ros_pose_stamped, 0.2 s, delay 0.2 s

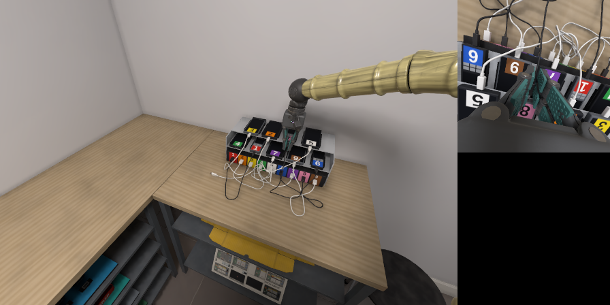R 838 -242 154, -8 4 -100, 39 92 1, 9. Base. Head 1 38. Camera 137 1 648, 79 1 -61, 2 -100 0
pose: {position: {x: 0.8380, y: -0.2421, z: 0.1545}, orientation: {x: -0.197, y: -0.979, z: -0.012, w: 0.041}}
gripper: {position: 0.0089}
base: {forward: 0.0000, left: 0.0000, turn_left: 0.000}
head: {pan: 0.018, tilt: 0.657}

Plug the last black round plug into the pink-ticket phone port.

pose: {position: {x: 0.8469, y: -0.2462, z: 0.1547}, orientation: {x: -0.197, y: -0.980, z: -0.012, w: 0.041}}
gripper: {position: 0.0002}
base: {forward: -0.0001, left: 0.0000, turn_left: 0.000}
